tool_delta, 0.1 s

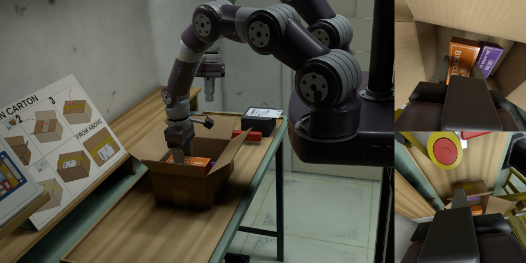R -4 528 1433, -9 97 -24, 93 -1 -37, 0. L -95 629 1158, 1 100 -1, 37 1 93, 52. Base. Camera 740, -4 41 91, 100 9 0

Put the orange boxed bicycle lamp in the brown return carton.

R500500500500500500500 L500500550500501500490 B500500500
